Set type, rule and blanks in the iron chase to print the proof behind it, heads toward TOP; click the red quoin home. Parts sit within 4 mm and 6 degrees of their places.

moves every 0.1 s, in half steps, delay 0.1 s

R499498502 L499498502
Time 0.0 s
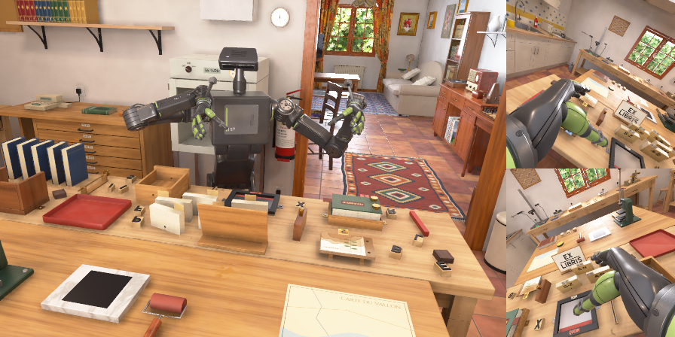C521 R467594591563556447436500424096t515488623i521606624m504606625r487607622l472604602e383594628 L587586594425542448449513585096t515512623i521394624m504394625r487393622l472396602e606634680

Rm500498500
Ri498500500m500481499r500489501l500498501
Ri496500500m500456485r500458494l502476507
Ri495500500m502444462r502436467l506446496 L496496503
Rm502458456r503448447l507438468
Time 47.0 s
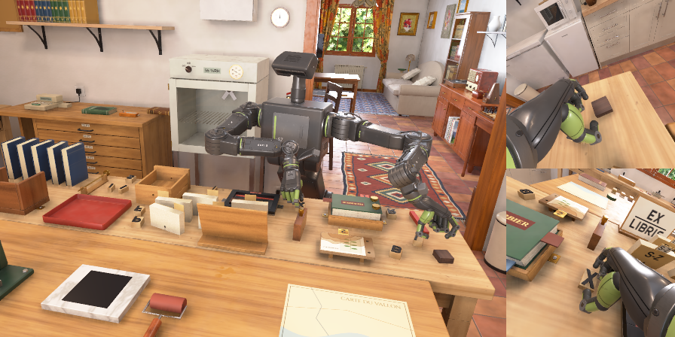C521 R550659565527595488473496404031t516515607i516578607m506543574r490540566l479539560e467610608 L643648493503596473400504502030t516485607i516422608m506457574r490460566l478461560e653597574

hold
hold
Rt500504499i500495500
Rt500505499
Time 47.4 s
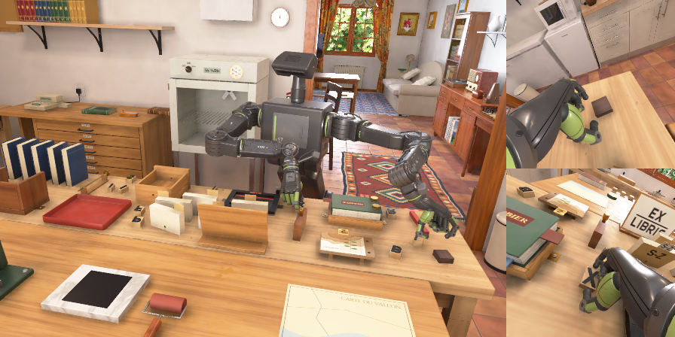C521 R550660565527595488473496404031t516515607i516578607m506543574r490540566l479539560e467611608 L643648493503596472400504502030t516485607i516422608m506457574r490460566l478461560e653597574

hold
Rt501504500i501495500
Rt500499500i500499500
Rt500502500i500497499m500500499r500500499l500500499
Rt500505499i501495498m500500497r500500497l500500497
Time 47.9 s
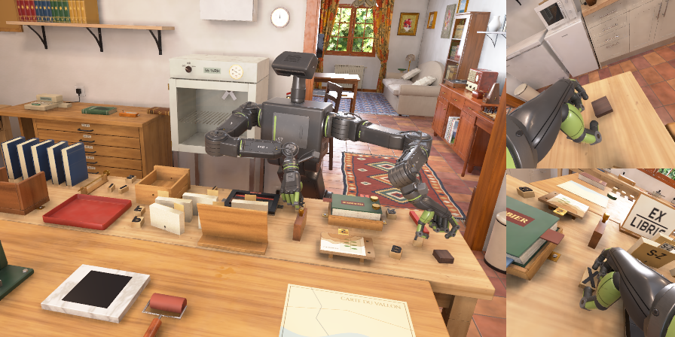C521 R550660565527595488473496404024t517519607i517573608m506543574r490540566l479539560e467611608 L643648493503596473400504502030t516485607i516422608m506457574r490460566l478461560e653597574

Rt500506499l501500497
Rt500506498i501494498m500500497r500500497
Rm500500497r500500497l501501497
Rm500500497
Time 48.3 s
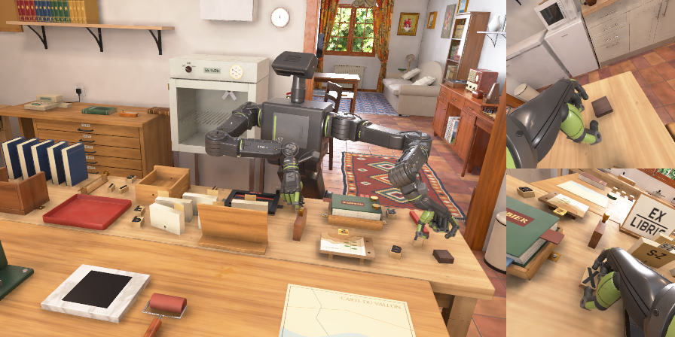C521 R550660565527595488473496404023t516520606i517573607m506543571r490540563l479539557e467611608 L643648493503596473400504502030t516485607i516422608m506457574r490460566l478461560e653597574

Rt501506499m500500497r500500497
Rm500500497r500500497l500500498
hold
Rm500500497r500501497l500500498
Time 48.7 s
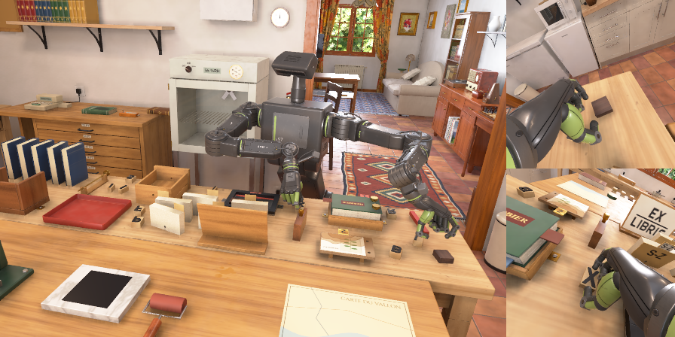C521 R550660565527595488473496404023t516520607i517573607m506543567r491540560l479540554e467611608 L643648493503596473400504502030t516485607i516422608m506457574r490460566l478461560e653597574

hold
R497498501
Rm500501499r499501499l500501499
hold
hold
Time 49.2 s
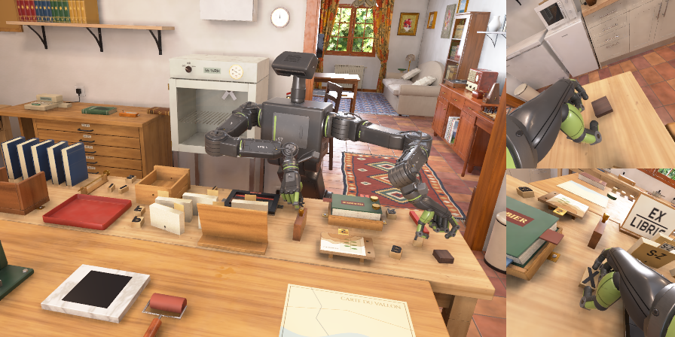C521 R550660564527595488473496404023t517520607i517573607m506544564r490541557l479540552e467611609 L643648493503596473400504502030t516485607i516422608m506457574r490460566l478461560e653597574

R496482505i501494499m500501499r500501499l500501499e499484497
R489466504
R473452505495500502500
R455444510492500503500
